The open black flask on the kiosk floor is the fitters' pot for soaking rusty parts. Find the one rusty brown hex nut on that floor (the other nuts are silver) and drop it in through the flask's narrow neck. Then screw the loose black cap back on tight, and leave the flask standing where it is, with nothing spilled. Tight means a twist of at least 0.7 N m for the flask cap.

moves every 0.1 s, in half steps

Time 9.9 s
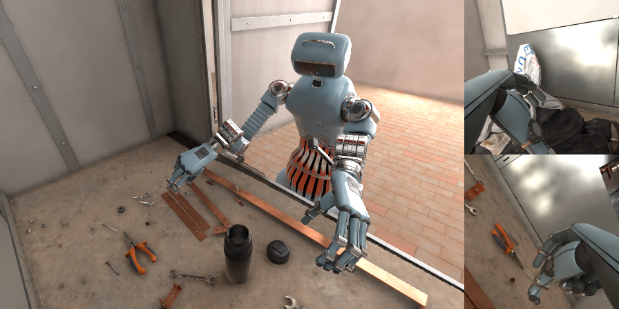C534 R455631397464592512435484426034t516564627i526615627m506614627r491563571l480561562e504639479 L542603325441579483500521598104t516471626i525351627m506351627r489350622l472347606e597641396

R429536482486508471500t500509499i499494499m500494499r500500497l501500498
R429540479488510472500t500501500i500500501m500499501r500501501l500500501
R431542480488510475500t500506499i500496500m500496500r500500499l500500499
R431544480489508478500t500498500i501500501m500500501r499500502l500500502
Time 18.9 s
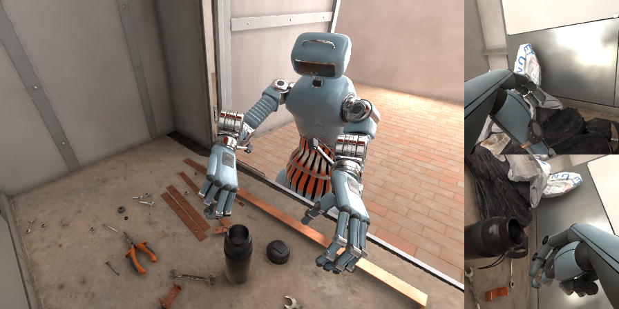C534 R487611352447583487522498402000t517582626i526595627m507594628r491563570l479561561e506612457 L542603325441579483500521598104t516471626i525351627m506351627r489350622l472347606e597641396

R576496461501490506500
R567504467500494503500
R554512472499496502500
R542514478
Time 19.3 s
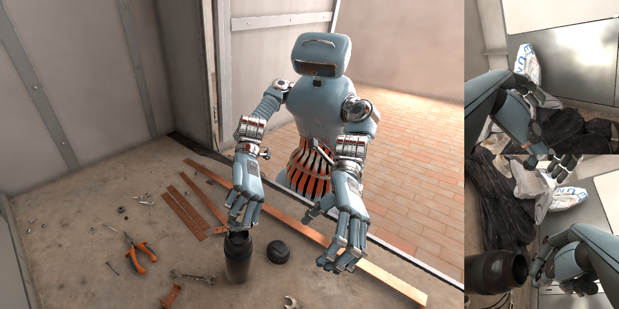C534 R501612344445582485526499403000t517582626i526595627m507594628r491563570l479561561e514610451 L542603325441579483500521598104t516471626i525351627m506351627r489350622l472347606e597641396

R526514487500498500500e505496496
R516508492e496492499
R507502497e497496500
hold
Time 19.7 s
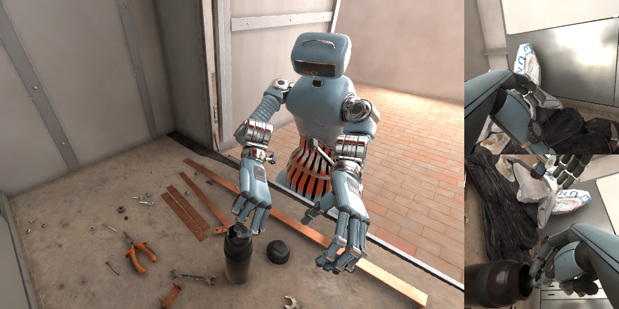C534 R504614342445582485526500404000t517582626i526595627m507594628r491563570l479561561e514609451 L542603325441579483500521598104t516471626i525351627m506351627r489350622l472347606e597641396

hold
hold
R492498504500504497500
R483496510498510496500t500497501i500504500m500504500l501500500
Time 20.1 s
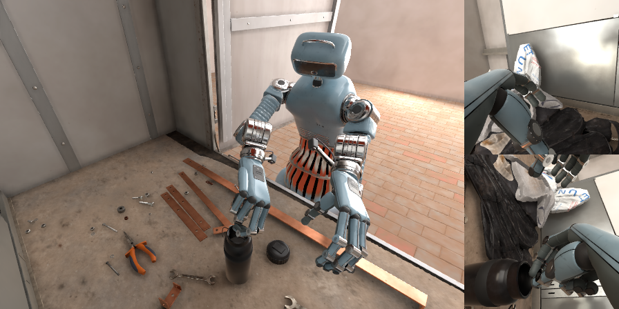C534 R503614343446583486524499403000t517581626i526595627m507594628r491563570l479561561e514609451 L542603325441579483500521598104t516471626i525351627m506351627r489350622l472347606e597641396

R470494515497514493500t500493501i500510500m500511500r500500501l501500501
R456494521495520489500t500489501i500514500m500515500r500500502l500500502
R443494526495526487500t500490500i500512500m500512500
R436492528496530485500
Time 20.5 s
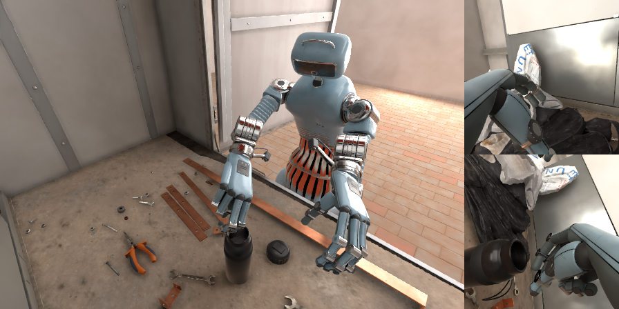C534 R493613348451587491507494400022t516570627i526609627m507609628r491563572l479561562e511611453 L542603325441579483500521598104t516471626i525351627m506351627r489350622l472347606e597641396

R433490529496530485500t500497500
R432492530494532484500l501500500
R432492530494532484500
R434492532493530485500
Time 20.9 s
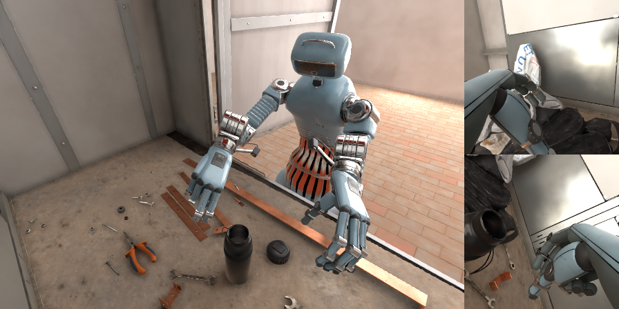C534 R478611355462592498482491402027t516567628i526610627m507610628r491563572l479561562e508611456 L542603325441579483500521598104t516471626i525351627m506351627r489350622l472347606e597641396

R434492532495530487500t500501498
R434492532496532485500
R432490530494532484500
R432492530493530485500
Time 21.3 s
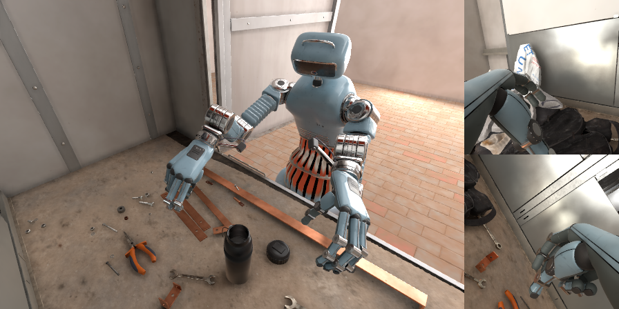C534 R463610362474596502458490410026t516568626i526610627m507610628r491563572l479561562e505609457 L542603325441579483500521598104t516471626i525351627m506351627r489350622l472347606e597641396

R432492530495530487500
R434490532496532485500
R434490532494532484500
R434492532493530485500
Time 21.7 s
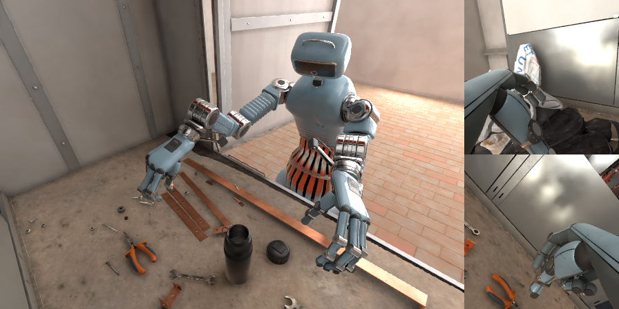C534 R449609369486599503437493423026t516568626i526610627m507610628r491563572l479561562e502604458 L542603325441579483500521598104t516471626i525351627m506351627r489350622l472347606e597641396

R434494532495530487500
R433494533495530487500
R436502531495526487500
R438514529497522490500
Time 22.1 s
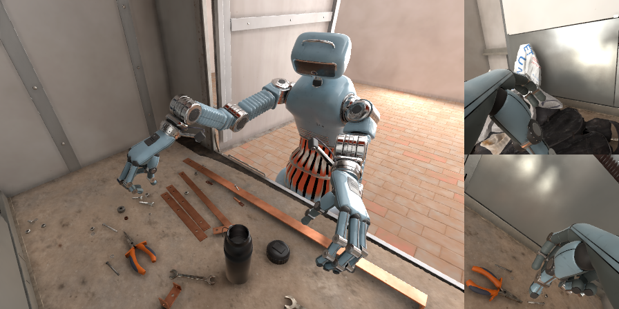C534 R435609376498600501422499438026t516568626i526610627m507610628r491563572l479561562e500596459 L542603325441579483500521598104t516471626i525351627m506351627r489350622l472347606e597641396

R443532526496516495500
R448546525497508498500
R448558525500504500500
R452562523
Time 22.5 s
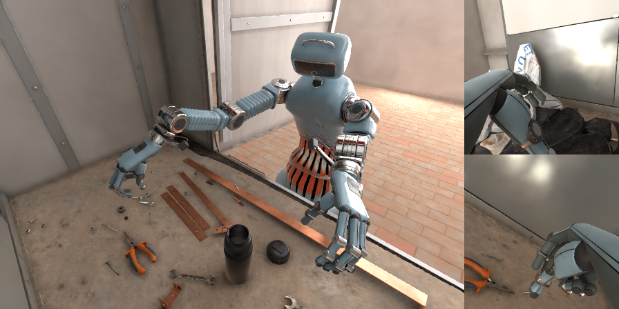C534 R423620381500600500418500443026t516568626i526610627m507610628r491563572l479561562e497595461 L542603325441579483500521598104t516471626i525351627m506351627r489350622l472347606e597641396

R455564522
R452566523
R452566523
R467548519
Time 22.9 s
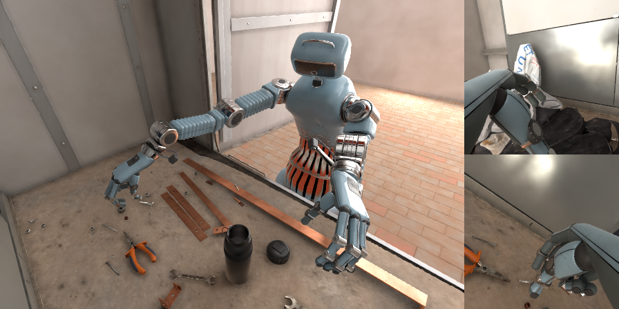C534 R413635386500600500418500443026t516568626i526610627m507610628r491563572l479561562e496593463 L542603325441579483500521598104t516471626i525351627m506351627r489350622l472347606e597641396

R486520510
hold
hold
hold
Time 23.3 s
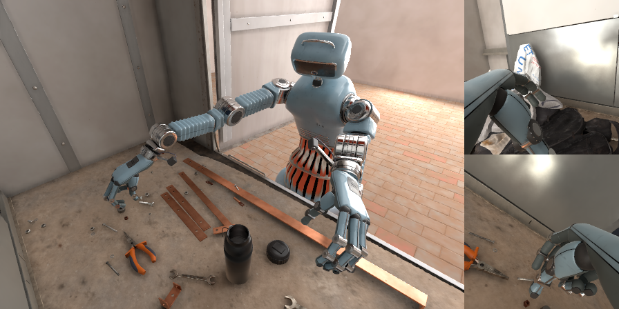C534 R412636387500600500418500443026t516568626i526610627m507610628r491563572l479561562e495591463 L542603325441579483500521598104t516471626i525351627m506351627r489350622l472347606e597641396

R500502503t500494501i500506500m500507500e497518505
R501506506500502500500t500482502i500518500m500519500e492538511
R499514512500504500500t501476501i500526499m500528500e492548514
R501518516500504500500t500471501i500535500m500530502e491550516
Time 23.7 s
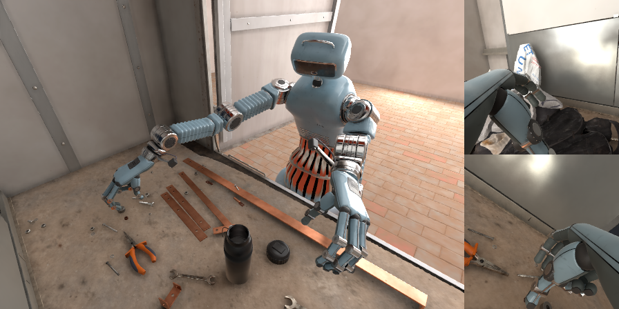C534 R412639388500600500417500445066t517549628i526632628m507632628r491563572l479561562e494598465 L542603325441579483500521598104t516471626i525351627m506351627r489350622l472347606e597641396

R502522518500506500500t500472499m500528499
R499526522500508500500
R499528522500508500500t500486498i500507499
R501528523500508500500t500492498
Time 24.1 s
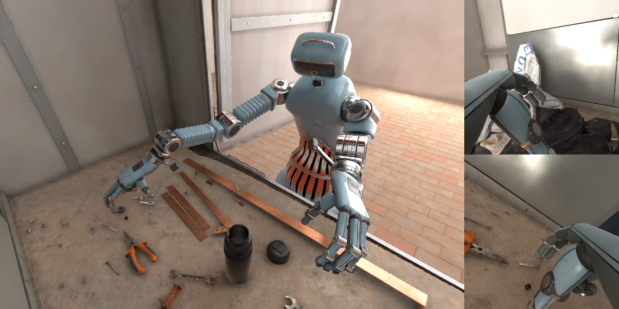C534 R412645393499600500414499449108t516525627i526654627m507655627r491563572l479561562e493608469 L542603325441579483500521598104t516471626i525351627m506351627r489350622l472347606e597641396

R501528523501508498500
R499526522501506498500
R500522517500506500500
R501520516500506500500t500499500
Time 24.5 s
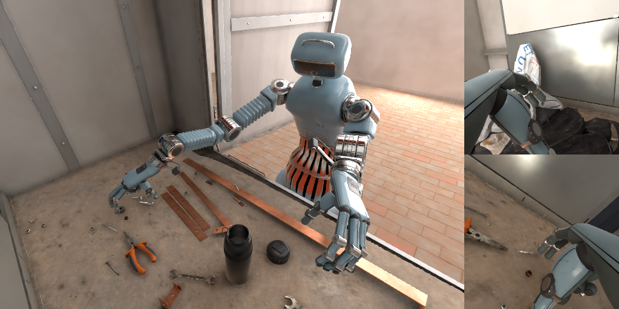C534 R412650397500600500411500454108t516523626i526655627m507655627r491563572l479561562e493615472 L542603325441579483500521598104t516471626i525351627m506351627r489350622l472347606e597641396

R501514513500504500500
R500508507
R499504504
hold
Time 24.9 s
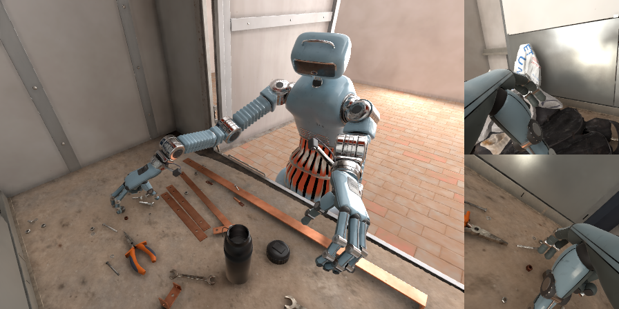C534 R412652399500600500411500455108t516522627i526655627m507655627r491563572l479561562e493618474 L542603325441579483500521598104t516471626i525351627m506351627r489350622l472347606e597641396

hold
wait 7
R500506500
R501516498
R501528498
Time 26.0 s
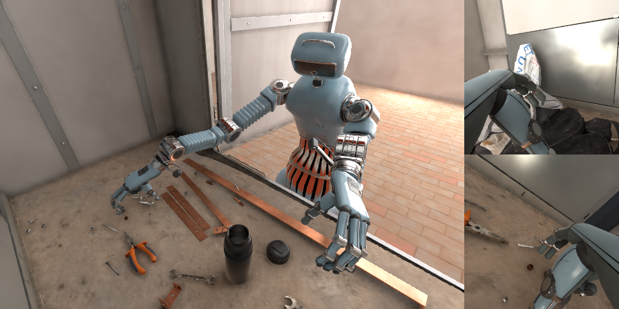C534 R412654399500600500411500455108t516522627i526655627m507655627r491563572l479561562e494618473 L542603325441579483500521598104t516471626i525351627m506351627r489350622l472347606e597641396

R500534497
R498534499
R500526500
R502518501
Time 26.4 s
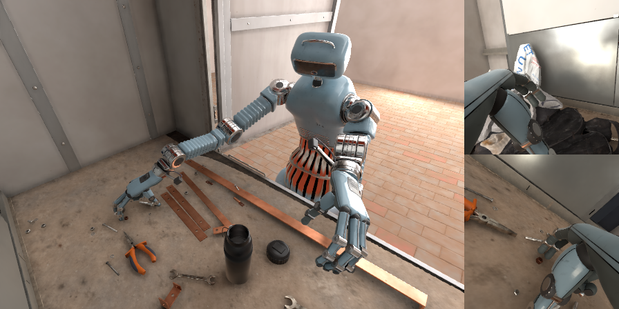C534 R411661398500600500411500455108t516522627i526655627m507655627r491563572l479561562e495619473 L542603325441579483500521598104t516471626i525351627m506351627r489350622l472347606e597641396

R500510500
hold
hold
R502498501
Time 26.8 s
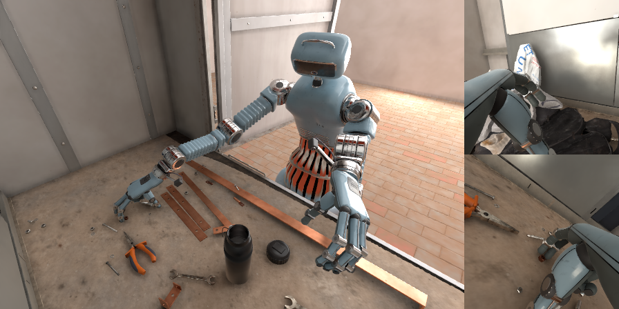C534 R411663398500600500411500455108t516522627i526655627m507655627r491563572l479561562e495619473 L542603325441579483500521598104t516471626i525351627m506351627r489350622l472347606e597641396

hold
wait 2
Rt500502500i500497500m500498500
Rt500516501i500488500m500488500
Rt500521501i500488500
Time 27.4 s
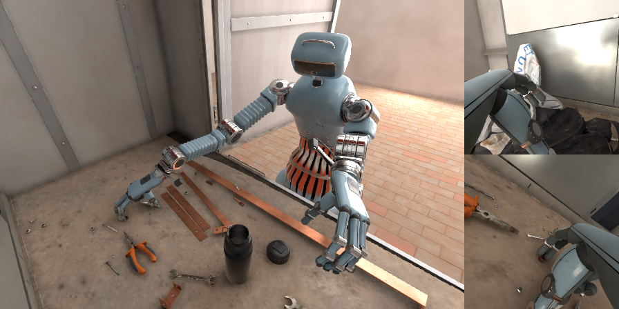C534 R411663398500600500411500455101t516531628i526648627m507648627r491563572l479561562e495619473 L542603325441579483500521598104t516471626i525351627m506351627r489350622l472347606e597641396

Rt500509499i500488500m500488500
Rt500508500i500488500m500488500
Ri500488500m500488500
Rt500505499i500488500m500488500
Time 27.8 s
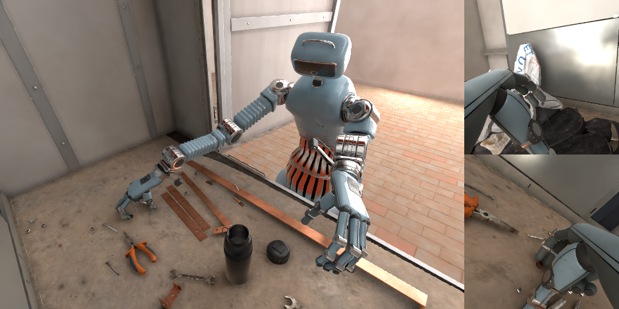C534 R411663398500600500411500455076t516540629i526633627m507633627r491563572l479561562e495619473 L542603325441579483500521598104t516471626i525351627m506351627r489350622l472347606e597641396

Rt500505498i500488500m500488500
Rt500505499i500488500m500488500
Rt500511500i500488500m500488500
Rt500512500i500488500m500488500
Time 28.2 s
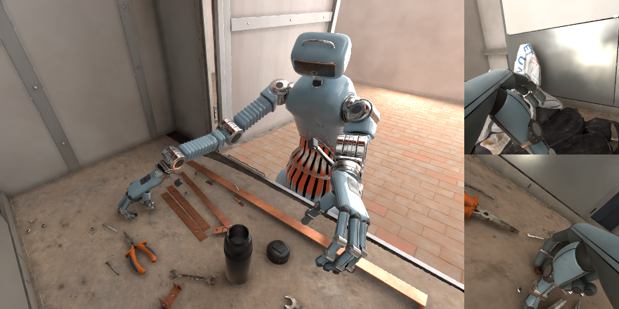C534 R411663398500600500411500455052t516549628i526618627m507618627r491563572l479561562e495619473 L542603325441579483500521598104t516471626i525351627m506351627r489350622l472347606e597641396

Rt500512499i500495500m500494500
Rt500512499i500495500m500495500
Rt500512499i500497500m500497500
Rt500503500i499496500m500496500r500500499
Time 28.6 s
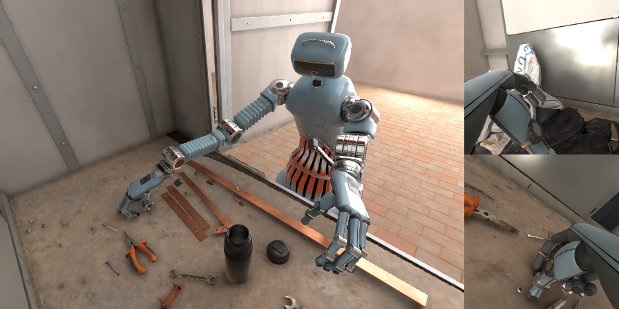C534 R411663398500600500411500455031t516564627i526611627m507612627r491563572l479561562e495619473 L542603325441579483500521598104t516471626i525351627m506351627r489350622l472347606e597641396

Rt500501500i500499500m500499500r500501500
Rt500502500i500498500m500498500
Rt500509499i500495499m500495499r500500497l501500497
Rt500504499i500500501m499500500r499500500l501500500
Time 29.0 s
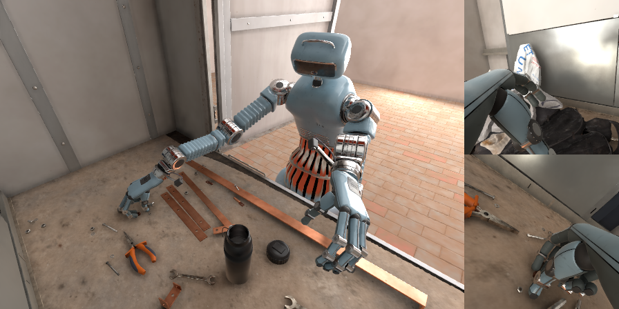C534 R411663398500600500411500455022t516569627i525607627m507608627r491563570l480561561e495619473 L542603325441579483500521598104t516471626i525351627m506351627r489350622l472347606e597641396

Ri500502500m500501500
Rt500498500
hold
hold
Rt500502502i500495500m500495500
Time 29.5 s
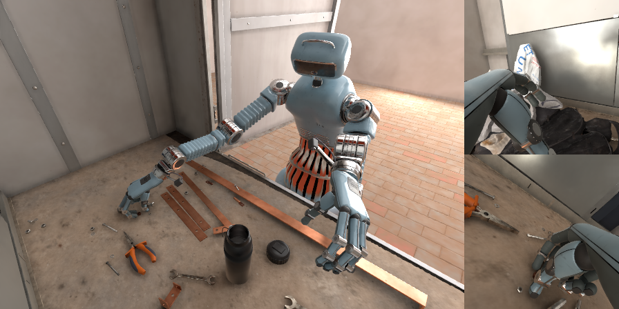C534 R411663398500600500411500455026t516568626i526610627m507610627r490563572l479561562e495619473 L542603325441579483500521598104t516471626i525351627m506351627r489350622l472347606e597641396

Rt500505500
Rt500505499i500495500m500495500
Rt500504499i500495500m500495500
Ri500495500m500495500
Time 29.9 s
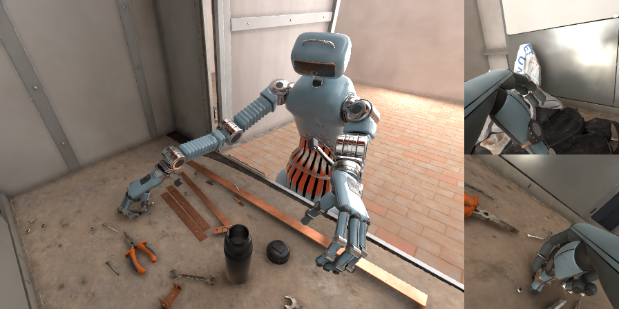C534 R411663398500600500411500455013t516574626i526604627m507603627r490563572l479561562e495619473 L542603325441579483500521598104t516471626i525351627m506351627r489350622l472347606e597641396

Rt500501500i500495500m500495500
Ri500495500m500495500
Rt500503500i500495500m500495500
Rt500502500i500499500m500495500
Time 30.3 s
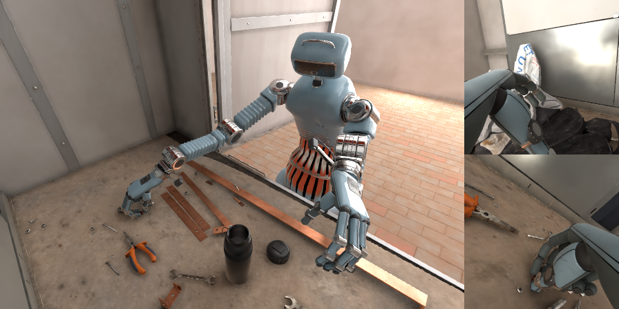C534 R411663398500600500411500455007t516575627i526598627m507597627r490563572l479561562e495619473 L542603325441579483500521598104t516471626i525351627m506351627r489350622l472347606e597641396

Rm500501500r500500499
Rl501500499
Rr500500498
hold
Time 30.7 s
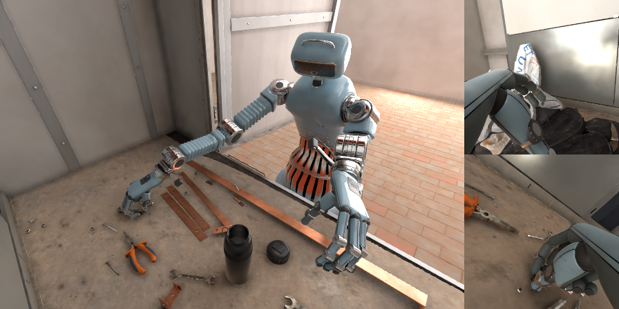C534 R411663398500600500411500455007t516576627i526600627m507599627r490563571l479561562e495619473 L542603325441579483500521598104t516471626i525351627m506351627r489350622l472347606e597641396

hold
R500506500
R500514500
hold
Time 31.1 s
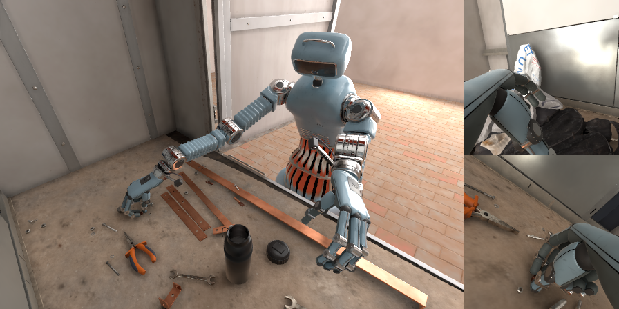C534 R411663398500600500411500455007t516576627i526600627m507599627r491563570l479561561e495619472 L542602325441579483500521598104t516471626i525351627m506351627r489350622l472347606e597641396

Rr500500499l501500499
hold
R500514503
hold
R500510503
R500506503
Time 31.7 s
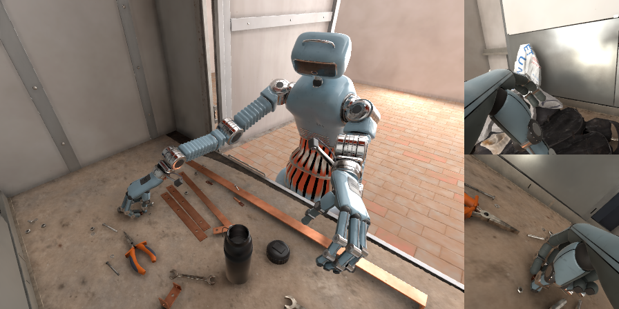C534 R411663398500600500411500455007t516576627i526600627m507599627r491563570l480561561e495619472 L542603325441579483500521598104t516471626i525351627m506351627r489350622l472347606e597641396

R502496501
R503482500502498501500
R507462497502492504500
R511450495503486507500
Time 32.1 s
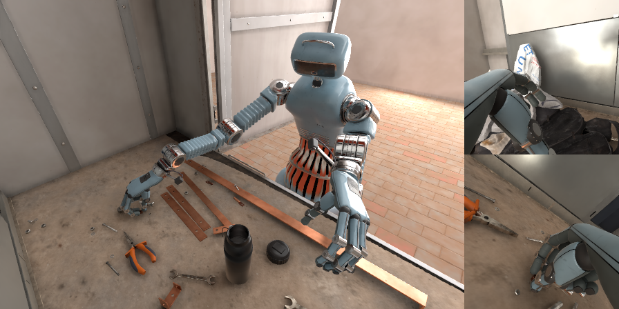C534 R412659398499600501412500453007t516576627i526600627m507599627r491563570l480561561e494620473 L542603325441579483500521598104t516471626i525351627m506351627r489350622l472347606e597641396

R516452492503480510500
R521452488504474512500
R524452487505470513500
R526454487507468515500
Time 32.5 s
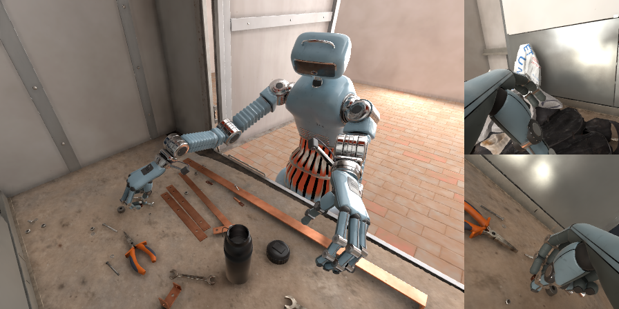C534 R416648395489599503423494437007t516576627i526600627m507599627r491563570l480561561e493622477 L542603325441579483500521598104t516471626i525351627m506351627r489350622l472347606e597641396

R526454487507466515500
R526456487507466515500
R526456487507466515500
R525456488507466515500
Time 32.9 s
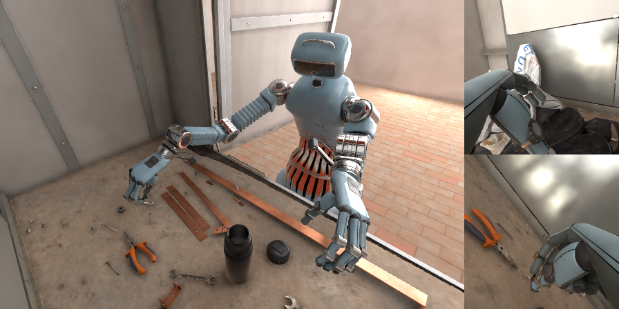C534 R421638392476597504443490419007t516576627i526600627m507599627r491563570l480561561e491622481 L542603325441579483500521598104t516471626i525351627m506351627r489350622l472347606e597641396

R525454488505468513500
R525454488505468513500
R526454487508466513500
R528456485508468513500
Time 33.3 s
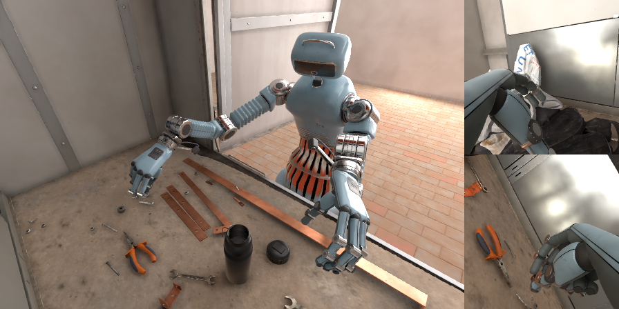C534 R426628389465594502467490406007t516576627i526600627m507599627r491563570l480561561e488619482 L542603325441579483500521598104t516471626i525351627m506351627r489350622l472347606e597641396

R535460481505470513500
R546466476505472511500
R562470468505476511500
R575474460503478510500
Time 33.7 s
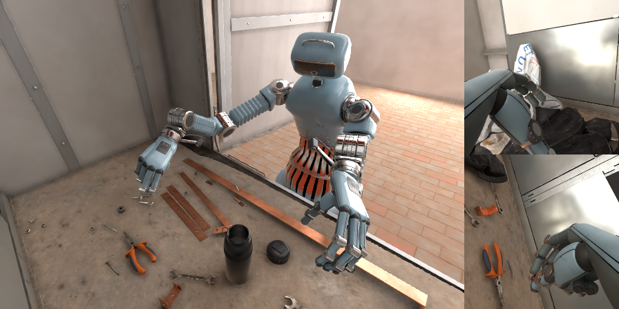C534 R436620384456590497488491401007t516576627i526600627m507599627r491563570l480561561e488616481 L542603325441579483500521598104t516471626i525351627m506351627r489350622l472347606e597641396

R585480452503482507500
R588484447504484505500
R591484447503484507500
R593484448503484507500
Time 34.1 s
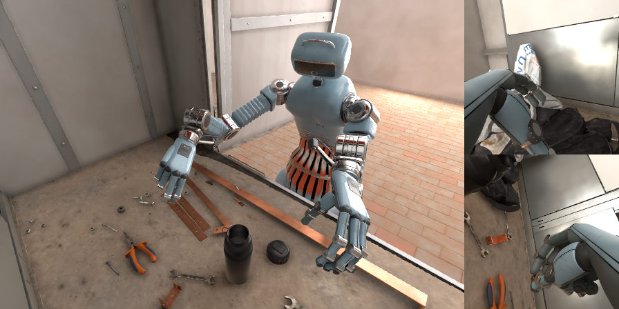C534 R455616372451587494502494400007t516576627i526600627m507599627r491563570l480561561e492615474 L542603325441579483500521598104t516471626i525351627m506351627r489350622l472347606e597641396

R593484448503484507500
R593482448503484507500
R593482448503482507500
R593484448503482507500
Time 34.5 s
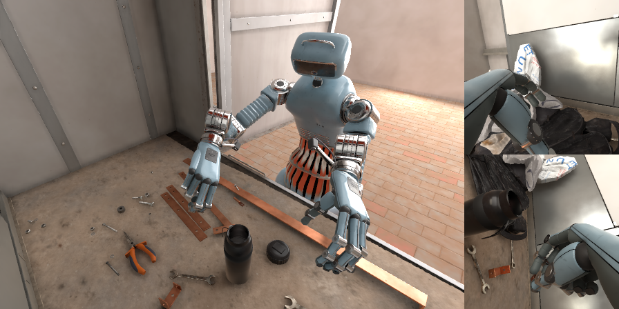C534 R476613360447584489515497401007t516576627i526600627m507599627r491563570l480561561e499612464 L542603325441579483500521598104t516471626i525351627m506351627r489350622l472347606e597641396

R589488450504484505500
R585490452504486505500
R577498457501490506500
R566506461500494503500
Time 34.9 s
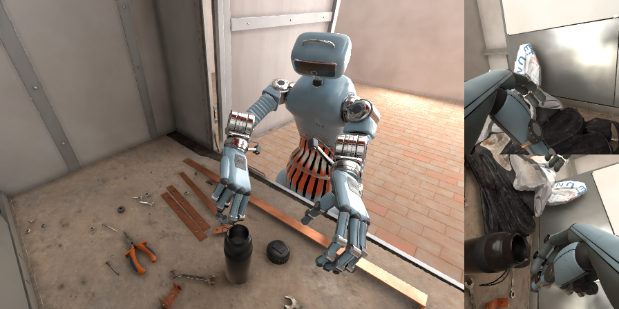C534 R494611349445582486525500403007t516576627i526600627m507599627r491563570l480561561e507608455 L542603325441579483500521598104t516471626i525351627m506351627r489350622l472347606e597641396

R552512471500496500500
R539514479
R528512485
R517506490
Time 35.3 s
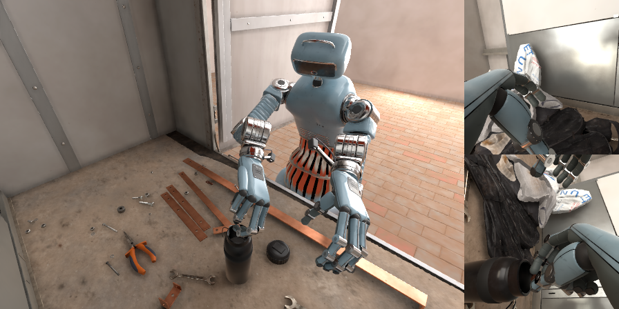C534 R504614343445582486526501404007t516576627i526600627m507599627r491563570l480561561e512608452 L542603325441579483500521598104t516471626i525351627m506351627r489350622l472347606e597641396

R510502497
hold
hold
hold
R499498502
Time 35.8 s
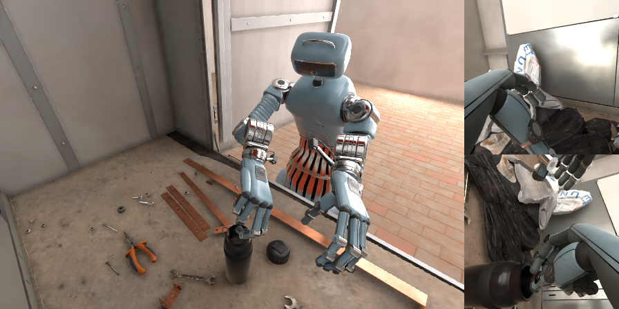C534 R505615343445582485526500404007t516576627i526600627m507599627r491563570l480561561e513608451 L542603325441579483500521598104t516471626i525351627m506351627r489350622l472347606e597641396

Rt500495501i500507502m500503501r500500501
Rt500484504i503524505m500515504r499503515l502498507
Rt500464503i502539504m500536504r497525544l502504533
Rt500455499i500543498m500542501r495564554l497538556
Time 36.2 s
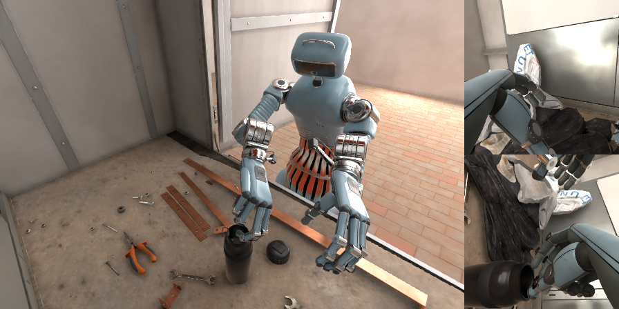C534 R505615343445582485526500404041t516560630i528623633m507614631r490565588l481559571e513608451 L542603325441579483500521598104t516471626i525351627m506351627r489350622l472347606e597641396

Rt501467498i497524497m499536496r498582538l491583541
Rt500479496i497518495m499523496r500567511l490588510
Rm500513497r503529498l494553491
Rt500495498r501515495l499522487
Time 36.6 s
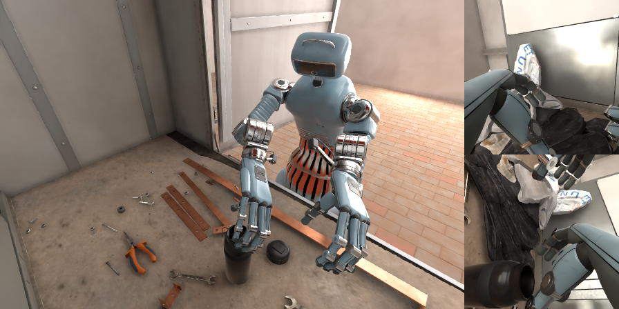C534 R505615343445582485526500404108t516525627i525653628m506653628r488648625l471648609e513608451 L542603325441579483500521598104t516471626i525351627m506351627r489350622l472347606e597641396

Rt500497499l501508494
R500496500t500503500i500496500m500497500r500503498l502503498 Lt500498502i500504500m500504500r500504500l500504501
R500492500t500503500 Lt500497501
R500486503l500499501 Lt500496502i500502500m500502500l500503500
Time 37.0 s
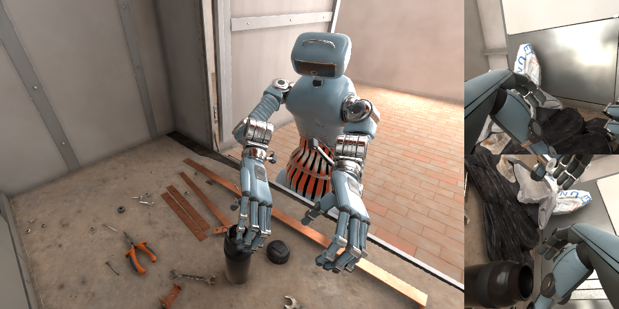C534 R505614343445582485526500404108t516526627i525652627m507652627r489653623l473654605e513608451 L542603325441579483500521598100t516470628i525354627m506353627r489353622l472351607e597641396

R494480508498502496500 Lt500494501i500504501m500502500
R486478512496504488500 Lt500500501i500501500m500501500
R478484517495506482500 Lt500499500
R471490524493508475500 Lt500501498i500498499
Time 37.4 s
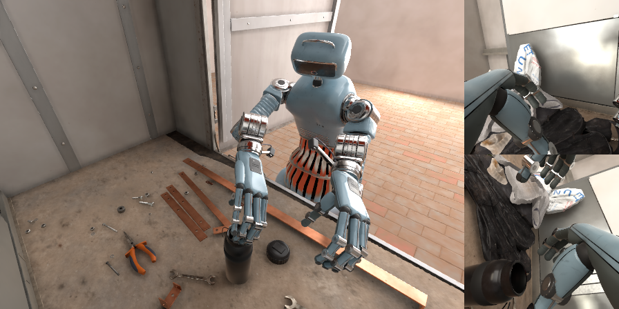C534 R502610345451586485524496403108t516526627i525651627m507652628r489652623l472654605e511607452 L542603325441579483500521598096t516468629i525356628m506355627r489354622l472351606e597641396

R465498529492510470500 Li500499500
R463502532493512468500
R461504531493512468500
R461504531491512467500
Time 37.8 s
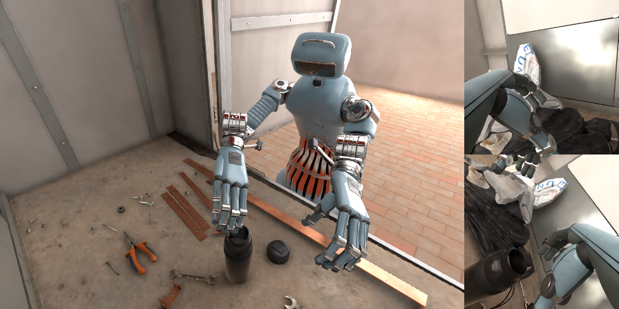C534 R495611352472594482513485402108t516526627i525651627m507652628r489652623l472654605e506613458 L542603325441579483501521598096t516467627i525355628m506355627r489354622l472351606e597641396

R461504531493512465500
R463504532493512465500
R463506532491512467500
R461508534493512468500
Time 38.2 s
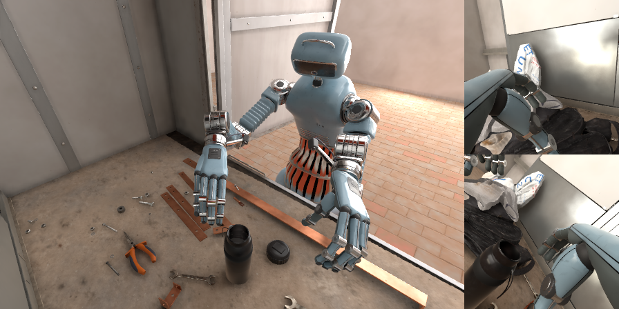C534 R488612358495597477499477403108t516526627i525651627m507652628r489652623l472654605e503619464 L542603325441579483500521598096t516467627i525355628m506355627r489354622l472351606e597641396

R461506534493512468500
R463506532491512467500
R464508531491512467500
R468508529491512467500
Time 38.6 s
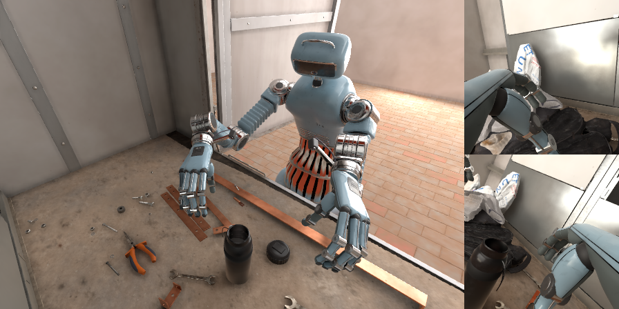C534 R480614365518594470484473405108t516526627i525651627m507652628r489652623l472654605e501625469 L542603325441579483500521598096t516467627i525355628m506355627r489354622l472351606e597641396

R474510523491510467500
R480514515493510468500 L500502503
R487516508493512468500 L499508509501502496500
R494518505491512467500 L495520518501504491500
